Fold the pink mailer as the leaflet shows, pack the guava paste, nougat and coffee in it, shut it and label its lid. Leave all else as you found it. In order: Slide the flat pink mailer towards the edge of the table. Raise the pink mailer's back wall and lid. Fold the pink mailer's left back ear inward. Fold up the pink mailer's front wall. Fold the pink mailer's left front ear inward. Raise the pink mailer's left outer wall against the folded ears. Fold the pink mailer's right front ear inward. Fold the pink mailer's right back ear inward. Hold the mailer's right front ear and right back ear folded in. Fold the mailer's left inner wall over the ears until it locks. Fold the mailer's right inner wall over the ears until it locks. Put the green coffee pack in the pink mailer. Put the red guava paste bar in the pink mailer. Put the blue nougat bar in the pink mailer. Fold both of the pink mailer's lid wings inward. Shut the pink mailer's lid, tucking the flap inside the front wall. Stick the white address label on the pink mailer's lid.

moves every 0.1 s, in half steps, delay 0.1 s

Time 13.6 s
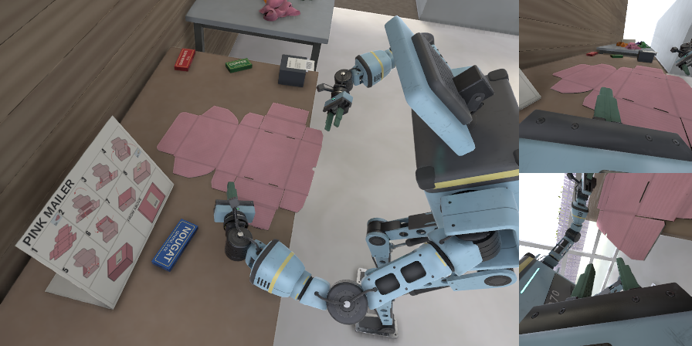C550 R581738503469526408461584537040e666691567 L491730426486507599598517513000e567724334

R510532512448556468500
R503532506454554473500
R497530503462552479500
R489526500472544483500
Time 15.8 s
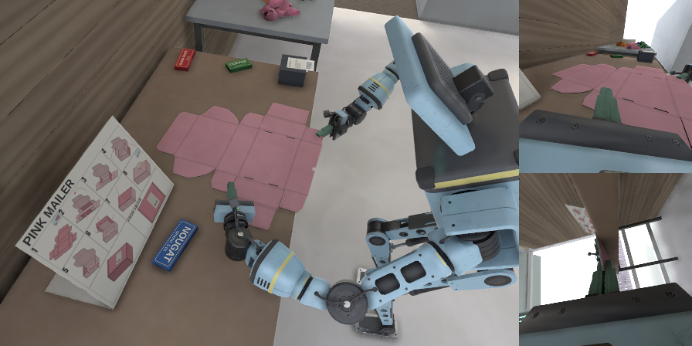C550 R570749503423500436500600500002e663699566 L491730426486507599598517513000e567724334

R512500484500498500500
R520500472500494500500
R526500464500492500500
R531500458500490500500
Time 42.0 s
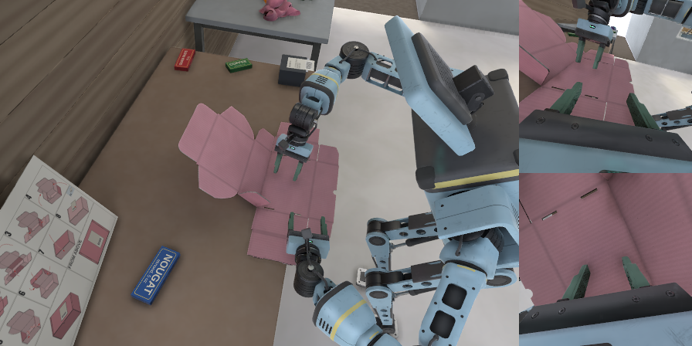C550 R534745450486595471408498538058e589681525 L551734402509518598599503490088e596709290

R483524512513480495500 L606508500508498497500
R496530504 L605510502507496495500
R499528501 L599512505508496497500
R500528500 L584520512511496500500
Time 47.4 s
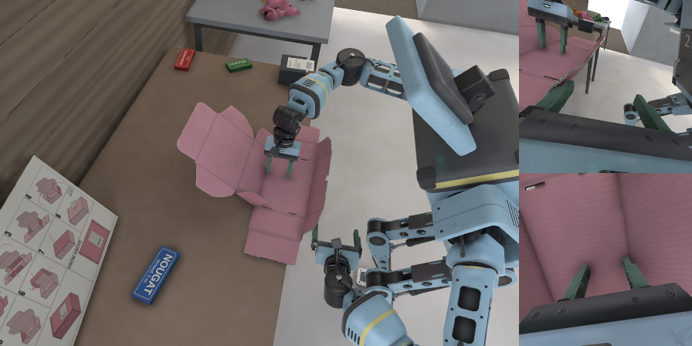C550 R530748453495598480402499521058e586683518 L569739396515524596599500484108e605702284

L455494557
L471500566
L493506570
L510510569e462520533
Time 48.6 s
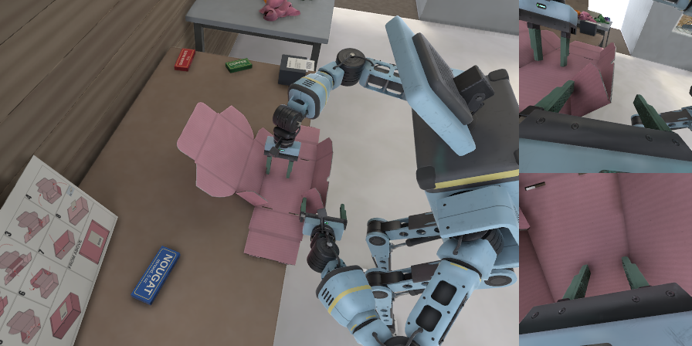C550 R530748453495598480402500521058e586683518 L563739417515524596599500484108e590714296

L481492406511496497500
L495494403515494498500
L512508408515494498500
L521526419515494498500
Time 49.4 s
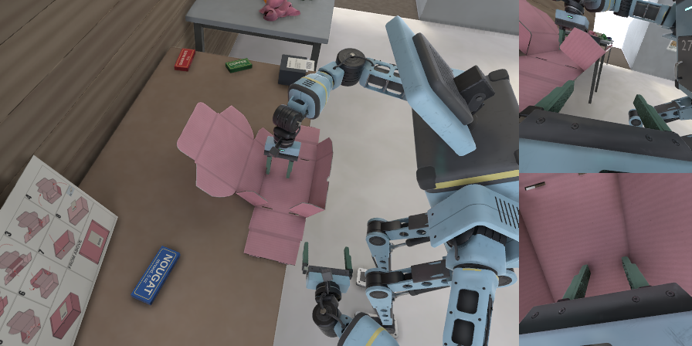C550 R530748453495598480402499521058e586683518 L563748383509507599600500491108e609706284

L471494511500500500500e486510509
L478462512
L478436521
L482426535
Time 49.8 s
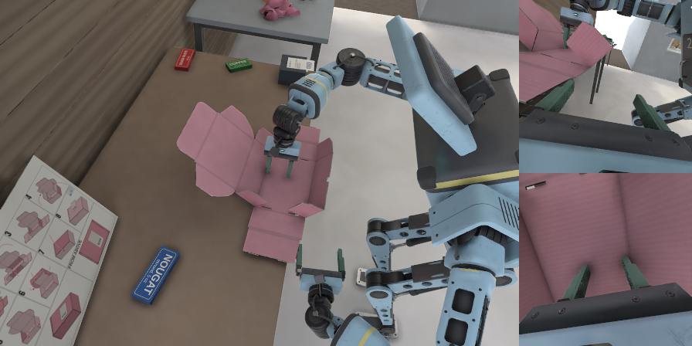C550 R530748453495598480402499521058e586683518 L559748384509507599600500491107e606709286

L482428549
L485436557
L486446566
L493458575
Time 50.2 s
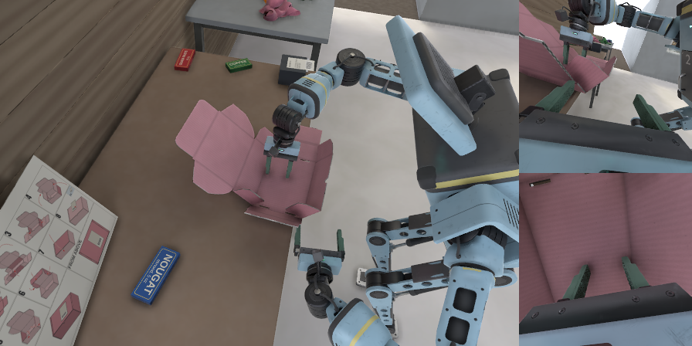C550 R530748453495598479402500521058e586683518 L556733393510507599599500490107e603707286

L500472579
L504486578e460520528
L508496565500498500500
L509500544
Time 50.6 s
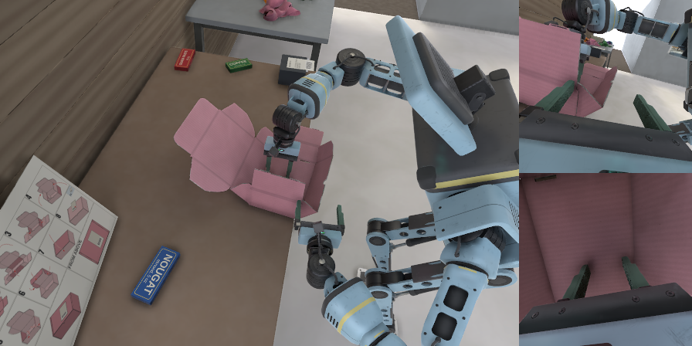C550 R530748453495598480402499521058e586683518 L557726410510507599600500490107e595712292

L505500524
L502500510
L500500494
L496500477
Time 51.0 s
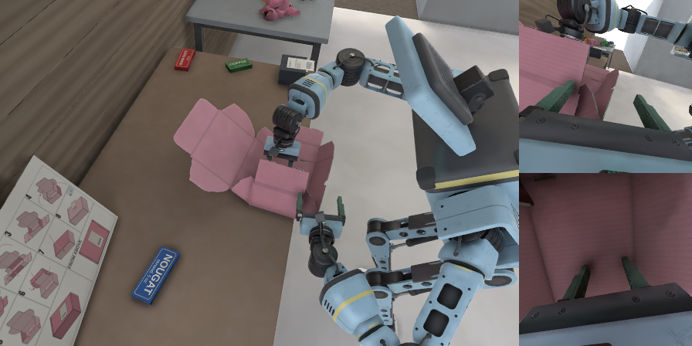C550 R530748453495598480402499521058e586683518 L558726415508507599600500492108e593713294

L488506448
L486514424
L498526414497502497500
L514526417494504500462
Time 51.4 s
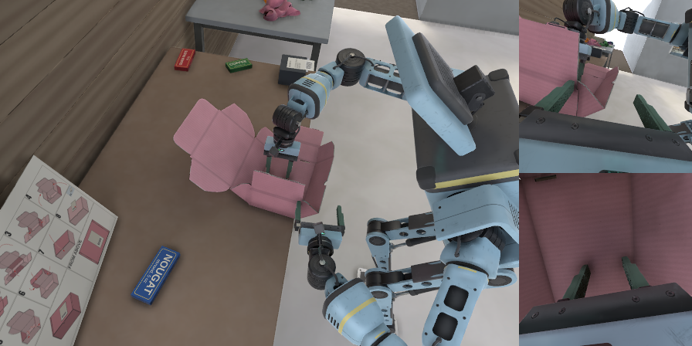C550 R530748453495598479402499521058e586683518 L556727405509507599600501491108e598710290

L532512437489510506500
R506524500 L541494459481518515500
R507508501 L525474488474522531500
R510488504497500500500 L500462508469522542500
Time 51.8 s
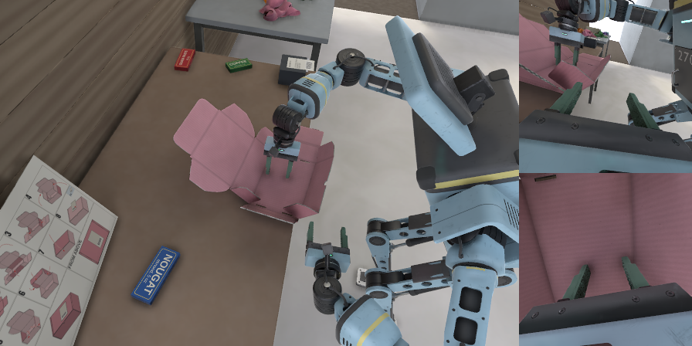C550 R530748453495598480402499521058e586683518 L563730390515516597599505484073e606700283

R513454509490500502500 L484454520467522551500
R518420516483502503500 L477452525467524554500
R526408522477502504500 L474452525467524554500e435502535
R535410527473502505540 L471454525467524554500e425494545
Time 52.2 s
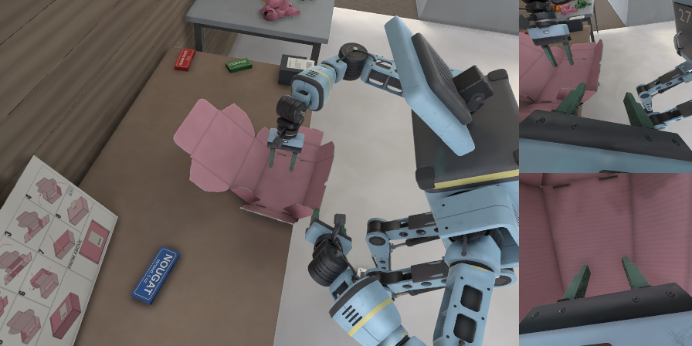C550 R533739455494596473402500522058e589680525 L561720394520546587587533463070e599699286

R549424532469502507540 L470462532465526552500
R562446539465502508540 L469472542464528548500
R574464544461500507540 L468488555462532544500
R584478548458500507540 L466502566459536541500
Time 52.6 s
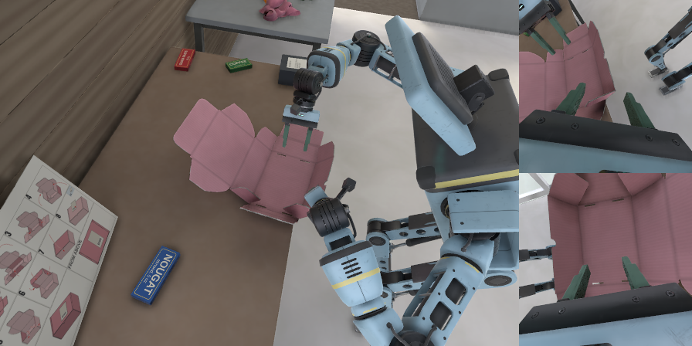C550 R543722462488587452403499523058e604679543 L555711401512573567560549436070e581698299

R590484548456500509540e626540582 L464506571458536540500
R591484546458500510540e636532568 L466506572458536537500e424456623
R592490539459500509531e635530551 L464508571458538537500
R593500529462500509500e633520536 L463510569459538536500
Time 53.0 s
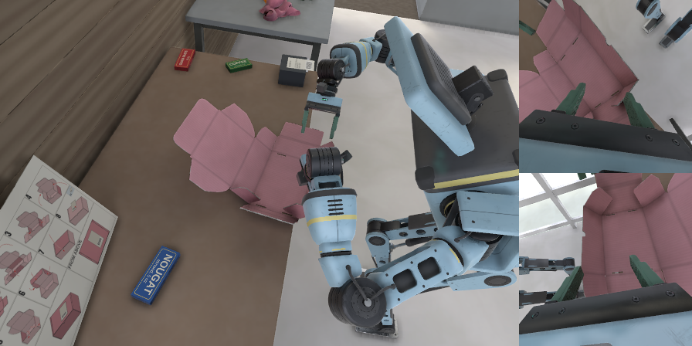C550 R562718472482567428403500523091e631687561 L547712416501592538525537410070e560692325

R595514518465502508500 L464526568464536530500
R598522509468504505500 L466542564470534524500
R592532504470504505500 L467558554475532515500
R581538501472504507500 L471562546480528506500
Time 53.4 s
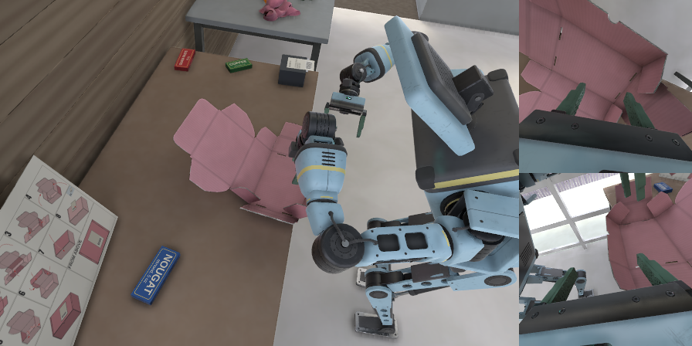C550 R584720477477544413403500525108e660690567 L539717431486598512492511401070e553685350

R555554496478504507500 L480548530489518503500
R528564493485504505500 L489528515494508503500
R511552494489504503500 L496512504
R503532497
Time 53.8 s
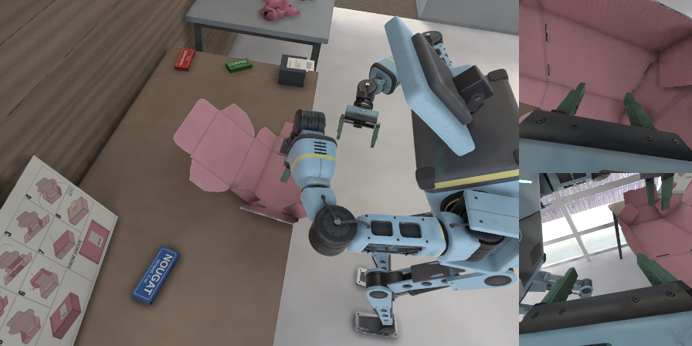C550 R597731476472527408404500529108e672689566 L534727438483598504478500403070e553687360

R501514499
R500504500 L500500500
hold
hold
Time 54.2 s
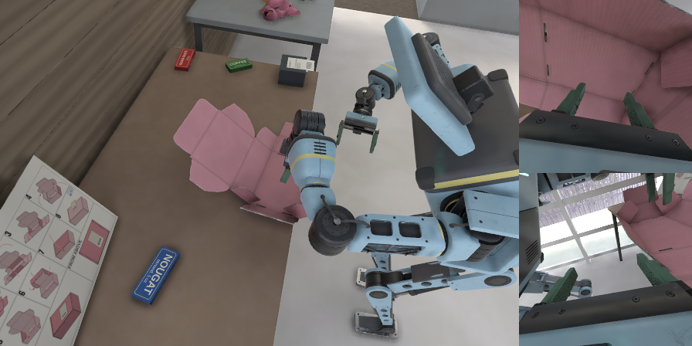C550 R597735476471525407404500530108e671691566 L534727439483598504478500403070e553687360

hold
hold
L501500499
hold
L501500499
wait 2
L497512497500504500516
L493528496500506500500
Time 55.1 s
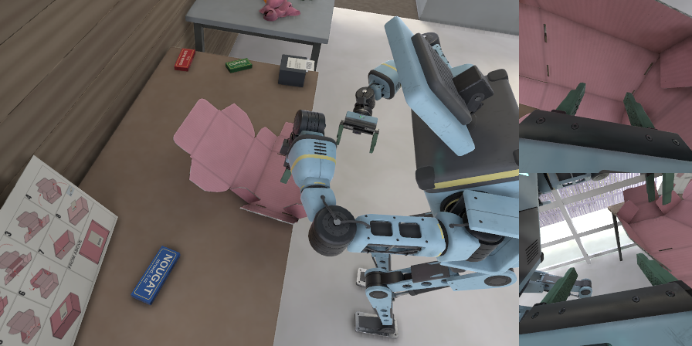C550 R597735476471525407404500530108e671691566 L535727438483598504478500403070e553687360

L488556492500508500500
L485576489500512500500
L488570492500510500500
L493554496500506500500
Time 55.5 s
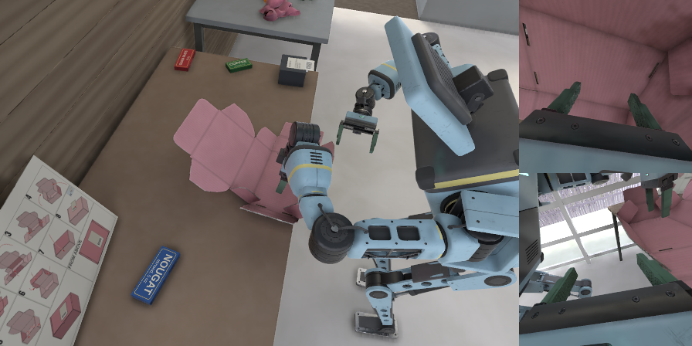C550 R597735476471525407404500530108e671691566 L532739437483598505471500404086e553693357

L499542499
R498504496 L500534500
R495516487500506500500 L500528500
R486528479500510500500 L499534499
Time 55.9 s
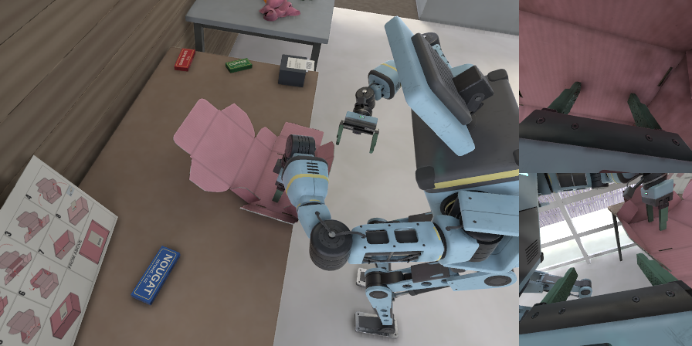C550 R597736475471525407404500530108e671691566 L531748436483598506468500405085e553697357

R474530476499510499500 L500536497
R458524478499510499500 L500538497
R444504487500508500500
R433486495
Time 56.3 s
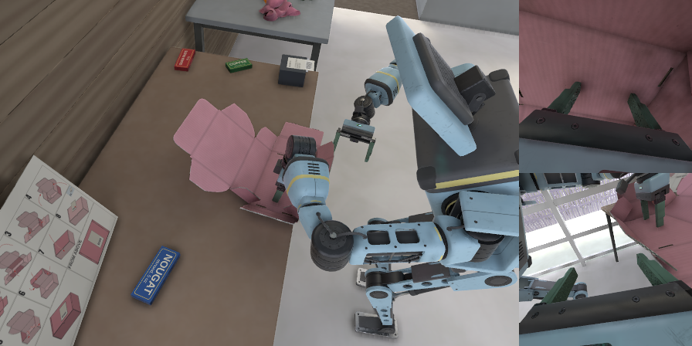C550 R592741470465524410407500537108e664697566 L531748436482598506468500405085e554698356

R430482490e442508495
R431484477e432504494
R440492458
R454500447
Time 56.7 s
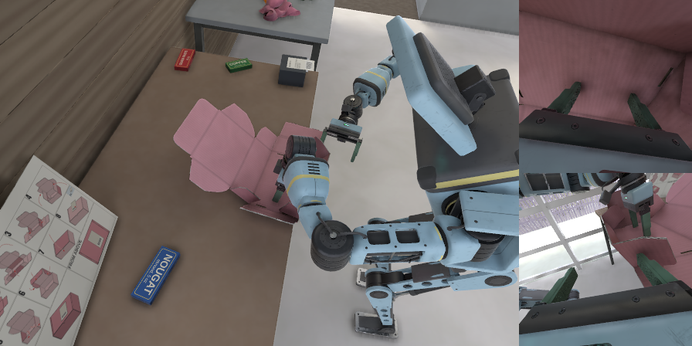C550 R578738467463524410408500538108e652699565 L531748436482598506468500405085e554698356

R469508439
R483514436
R495516449
R500514467
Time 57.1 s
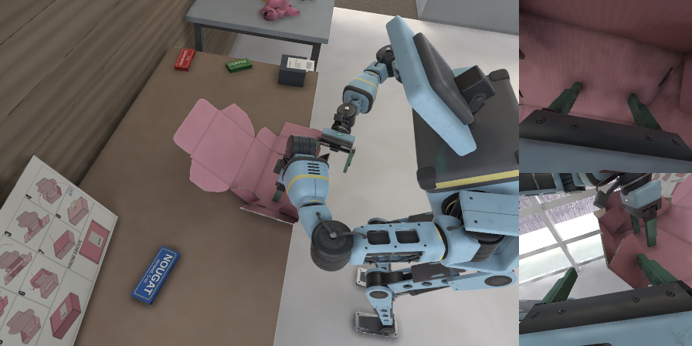C550 R571739454463524410408500538108e637703561 L531748436482598506468500405085e554698356

R500508492
R499502513501500499500
R499498545
R500498574504502498500
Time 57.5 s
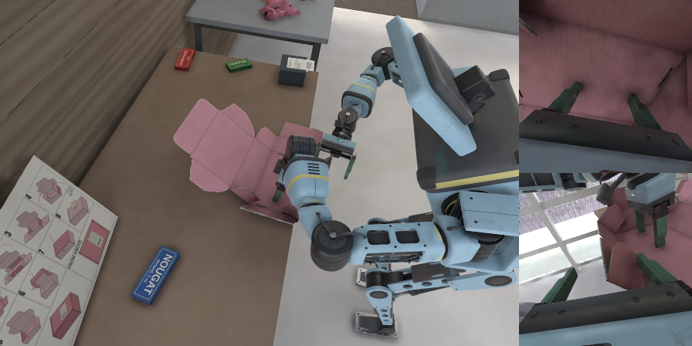C550 R572740451463524411408500539108e635704560 L531748436482598506468500405085e554698356

R495498594
R490496599503500497500
R475496597
R457496591e519482506
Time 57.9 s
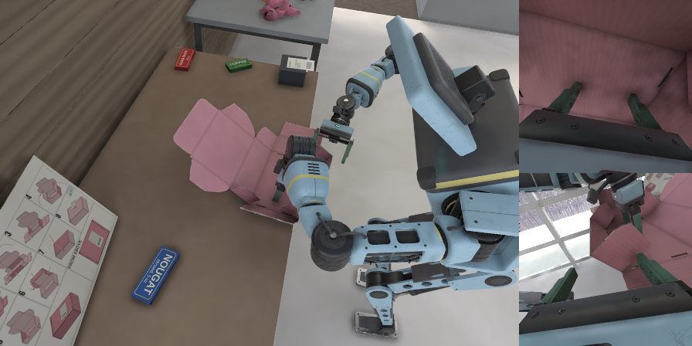C550 R572739470462527412408500539108e648699565 L531748436482598506468500405085e554698356

R437500580e487494499
R419504570e464502494
R409508563503502497500
R406510557507502495500
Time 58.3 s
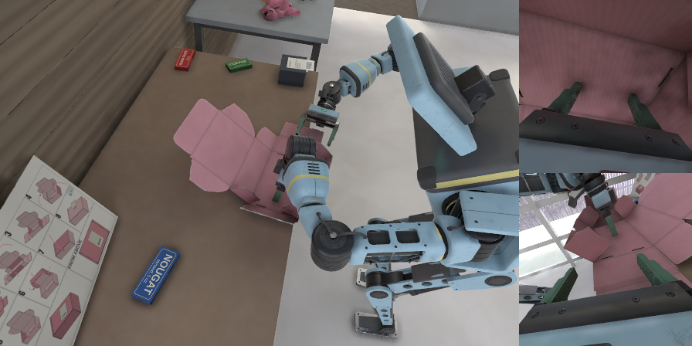C550 R562738487462527411408500539108e647698565 L531748436482598506468500405085e554698356

R403516549514502491500
R400522541521502486500
R406522528522502485500e415482468
R420522510519504488500e422482466
